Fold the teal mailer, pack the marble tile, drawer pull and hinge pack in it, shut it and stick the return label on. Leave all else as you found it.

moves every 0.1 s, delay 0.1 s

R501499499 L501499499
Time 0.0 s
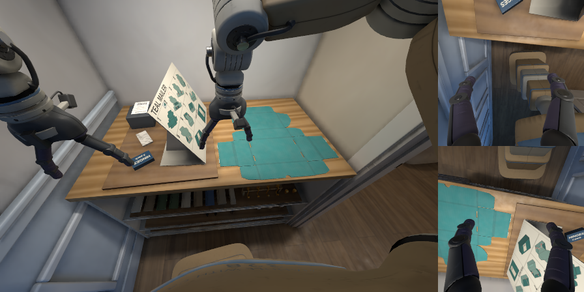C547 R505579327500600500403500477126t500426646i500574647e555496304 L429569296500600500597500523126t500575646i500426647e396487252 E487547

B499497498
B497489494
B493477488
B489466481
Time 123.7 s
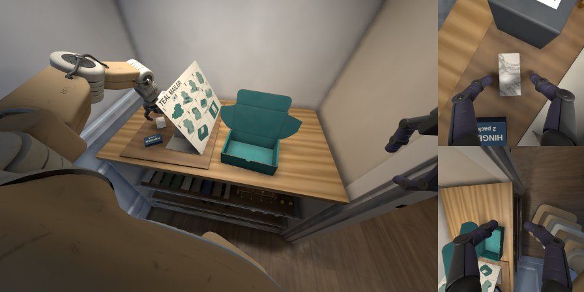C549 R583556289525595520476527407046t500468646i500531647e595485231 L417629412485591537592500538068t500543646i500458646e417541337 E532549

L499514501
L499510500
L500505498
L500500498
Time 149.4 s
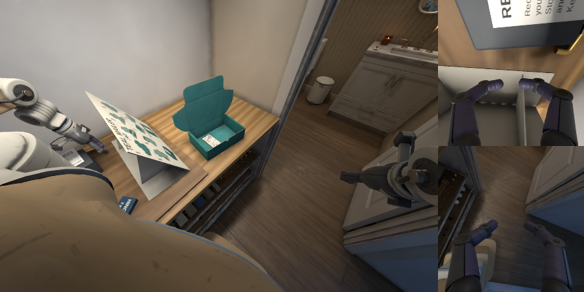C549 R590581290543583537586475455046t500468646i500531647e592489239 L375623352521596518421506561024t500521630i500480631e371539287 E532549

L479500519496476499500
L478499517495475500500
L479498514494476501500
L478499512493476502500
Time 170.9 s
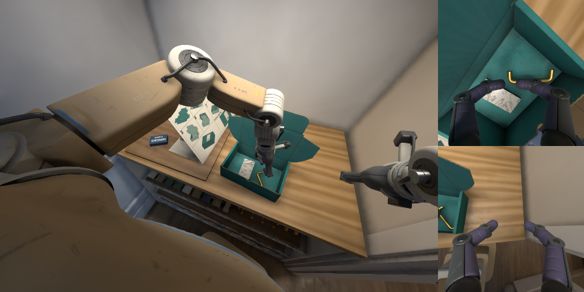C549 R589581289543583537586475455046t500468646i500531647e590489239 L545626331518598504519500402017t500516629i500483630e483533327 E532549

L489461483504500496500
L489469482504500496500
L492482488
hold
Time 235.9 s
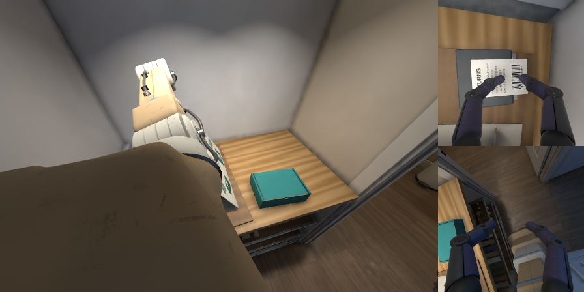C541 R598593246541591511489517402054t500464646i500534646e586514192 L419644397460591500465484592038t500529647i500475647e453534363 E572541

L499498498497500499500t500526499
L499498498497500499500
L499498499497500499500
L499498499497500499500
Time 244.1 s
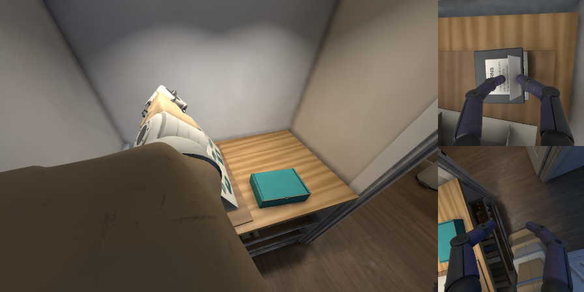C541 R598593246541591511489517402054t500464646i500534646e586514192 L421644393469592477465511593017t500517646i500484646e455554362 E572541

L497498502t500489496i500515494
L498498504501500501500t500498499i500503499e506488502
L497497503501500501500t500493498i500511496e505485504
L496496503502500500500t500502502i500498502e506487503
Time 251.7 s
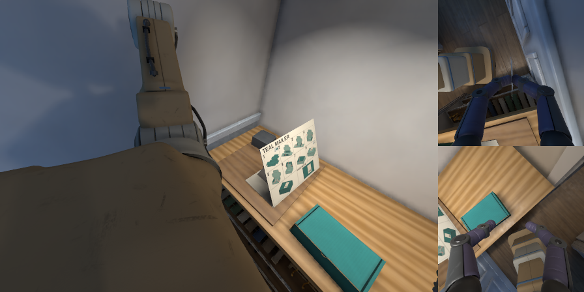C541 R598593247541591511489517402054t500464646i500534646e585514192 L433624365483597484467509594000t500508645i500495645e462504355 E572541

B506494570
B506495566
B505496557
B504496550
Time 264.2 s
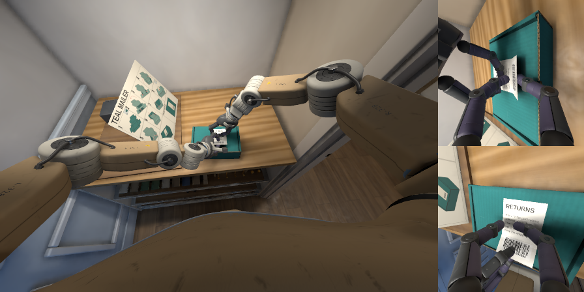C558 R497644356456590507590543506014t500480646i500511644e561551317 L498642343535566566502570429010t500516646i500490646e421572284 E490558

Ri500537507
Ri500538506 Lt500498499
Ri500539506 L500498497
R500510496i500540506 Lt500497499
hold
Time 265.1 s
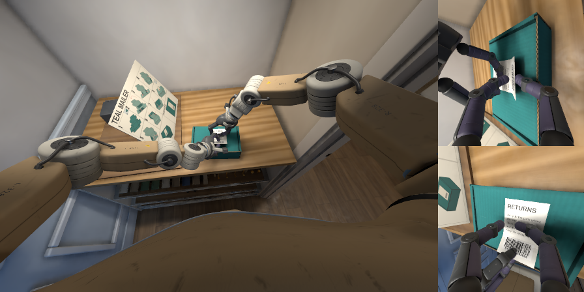C558 R496644357456589507590544507017t500480646i500514644e561551318 L499641343535566566502570429008t500514645i500489646e421572285 E490558

Ri500541505 L499498496
Ri500542505
hold
L500498497
Ri500543504
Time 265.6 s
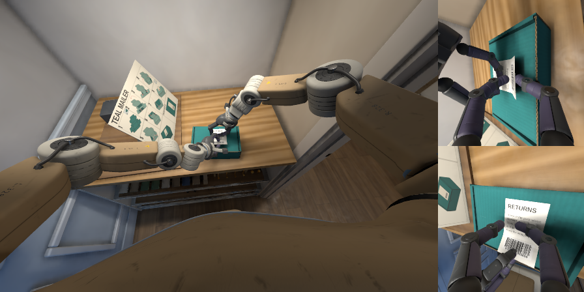C558 R496643356456589507590544507018t500480646i500515644e561551318 L499641342535566566502570429009t500514645i500489646e421572284 E490558

hold
Ri500543504 L499499497t500500501i500498500
Ri500543504 L499499497t500501502i500497501
Lt500502502i500497501
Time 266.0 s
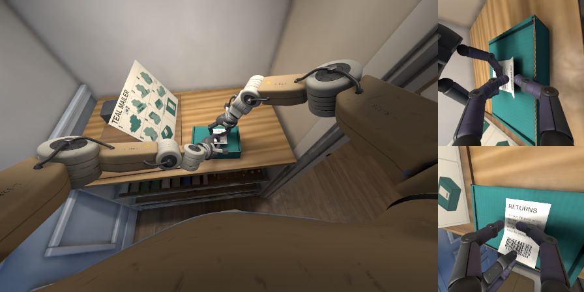C558 R496643357456589507590544507019t500480646i500516644e561551318 L499641342535566566502570429008t500513644i500489645e420572285 E490558

hold
Li500498500
Lt500501500
Li500499500
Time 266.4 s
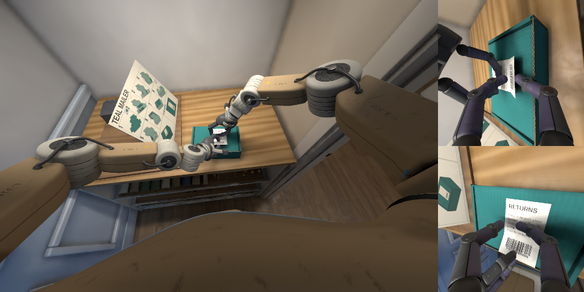C558 R496643357456589507590544507019t500480646i500516644e561551318 L499641341535566566502570429012t500515646i500486646e420572284 E490558

hold
L501499500
L502499500
hold
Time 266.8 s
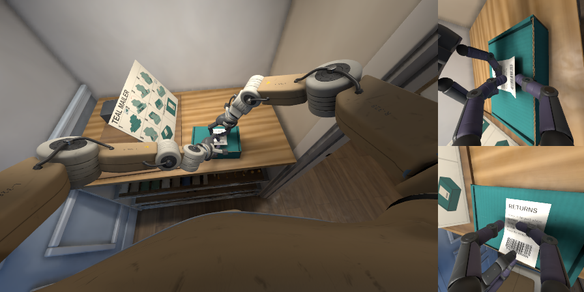C558 R496643357456589507590544507019t500480646i500516644e561551318 L499641342535566566502570429014t500516646i500485646e420572284 E490558

hold
L500499500
hold
L500498495t500512500i500488500
L500496485t500518500i500482500
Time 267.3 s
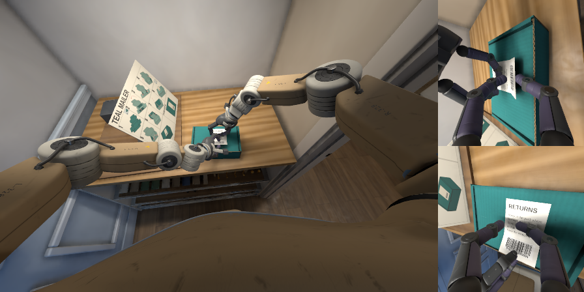C558 R496643357456589507590544507019t500480646i500516644e561551318 L499641342535566566502570429015t500516646i500485646e421573284 E490558

R503505498 L499487481
R504494500500501500500 L498475484e488492502
R506492508i500540504 L492468490i500496500e483488503
R506499517500501500500 L483468495e477488501
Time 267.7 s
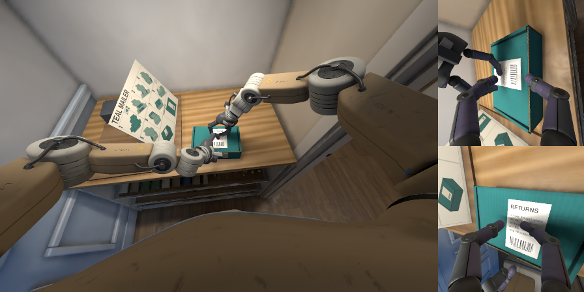C558 R496641357456589507590544506032t500480646i500529648e562550318 L498634335535566566502570429048t500533646i500468646e417572284 E490558

R504508518i500524501 L475469499e472488498
R502516510i500519501 L472471501e472486497
R501518504i500518502 L473473502e475485497
R500516501i500517504 L475476503500500500500e478486497
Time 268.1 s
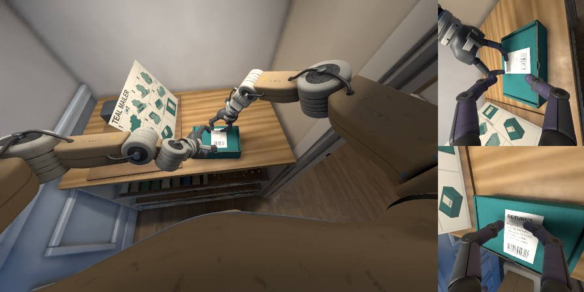C558 R497642363457590507590543505031t500480646i500528646e556551318 L488622335535566566502570429050t500533646i500468646e406566284 E490558

Ri500518506 L482482503
Ri500519507 L491491502
R497506496i500519507
R497496488500500502500i500520507
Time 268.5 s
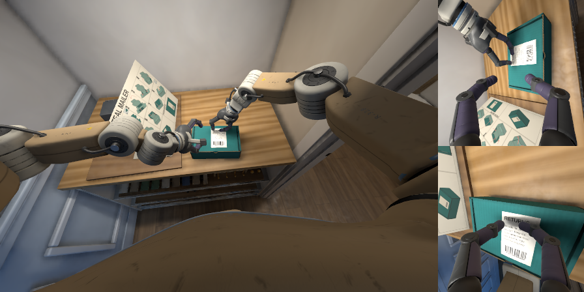C558 R498642364458590507591542505024t500480646i500521645e555552317 L481615335535566566502570429050t500533646i500467646e399562283 E490558

R497493476i500519506
R499497463i500515504 L500498497
R502501456i500510502
R503505457i500507501
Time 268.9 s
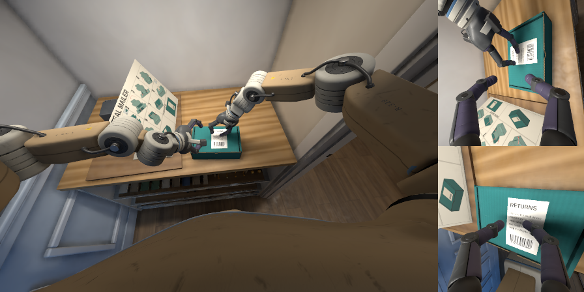C558 R497640353456590508590543505032t500480646i500529651e565548317 L482615334535566566502570429050t500533646i500467646e399561282 E490558

R502510468i500505500
R501516483i500502500
R500517492i500503500
R499513495i500506502
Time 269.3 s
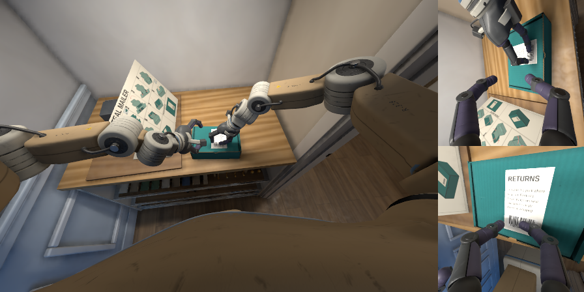C558 R497643344456590508590543505022t500480646i500519647e570550318 L482615335535566566502570429050t500533646i500467646e399562282 E490558

R498509496
Ri500514505
hold
Ri500516506
Ri500517506
Ri500518506
hold
Ri500519506
Ri500520506
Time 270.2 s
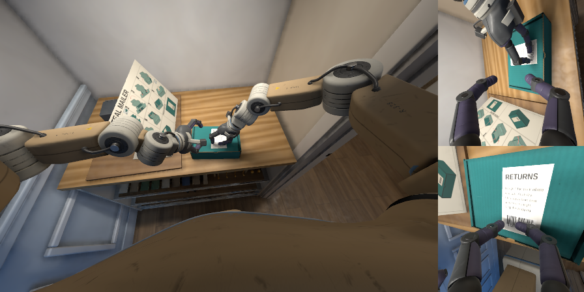C558 R498644344457590508590543505018t500480646i500515645e570551318 L481615335535566566502570429050t500533646i500467646e399562282 E490558

Ri500521507 L498499499
Ri500522507
hold
Ri500523507
hold
R498506496t500494500i500531505
R498496496t500486500i500542502
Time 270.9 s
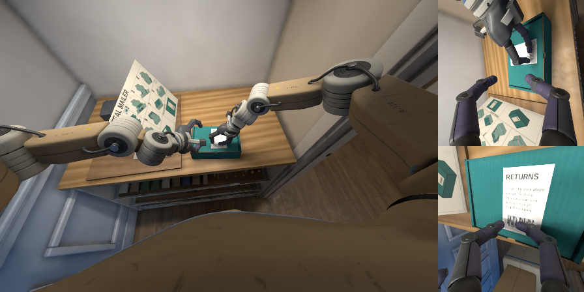C558 R497644344456590508590543505019t500480646i500516646e570551318 L481615335535566566502570429050t500533646i500467646e398562282 E490558

R500483496500500499500i500544501
R508471497503501495500i500542499 L500498498
R515464498505501491500i500528497
R518460498506501487500i500492499
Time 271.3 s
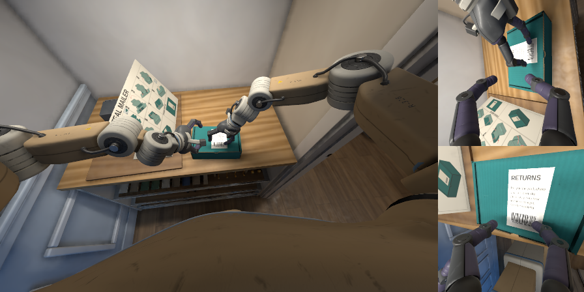C558 R498637343459591509591541505070t500467646i500553648e572545318 L481615334535566566502570429050t500533646i500467646e399561282 E490558

R519461498507502485500i500476500
R517467498507502486500i500474500
R514473498506502488500i500484499
R508484499503501493500
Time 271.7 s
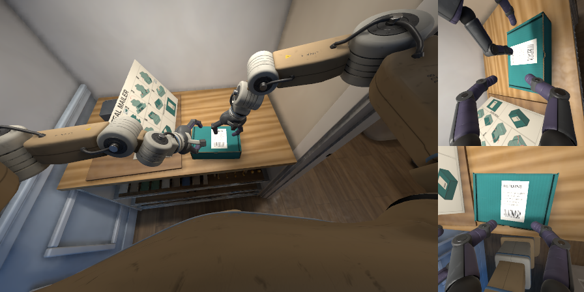C558 R506622343477595519597523506058t500466646i500541647e570531319 L481615334535566566502570429050t500533646i500467646e399561282 E490558

R504493499501500497500
Ri500498500
Ri500499500
hold
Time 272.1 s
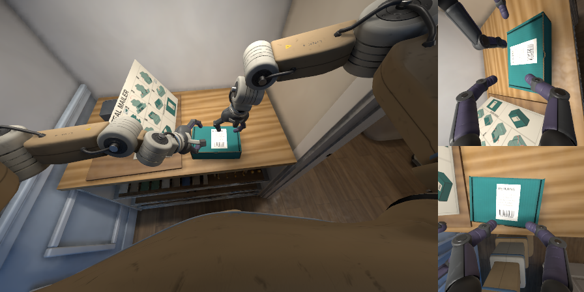C558 R509618343483596522598516506051t500466646i500534646e568528319 L481615334535566566502570429050t500533646i500467646e399561282 E490558

hold
hold
hold
hold
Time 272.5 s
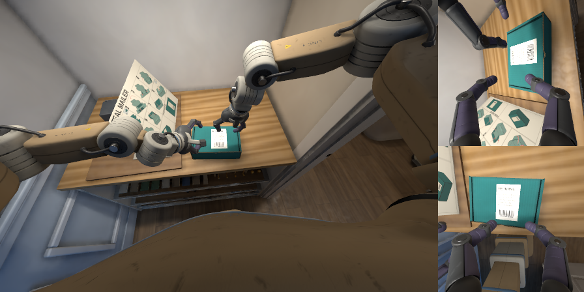C558 R509618343483596522599516506050t500466646i500533647e568528319 L481615334535566566502570429050t500533646i500467646e399561282 E490558

hold
hold
hold
hold
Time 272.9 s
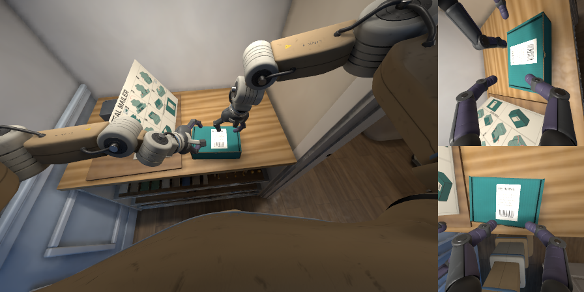C558 R509618343483596522598516506050t500466646i500533647e568528319 L481615334535566566502570429050t500533646i500467646e399561282 E490558

done
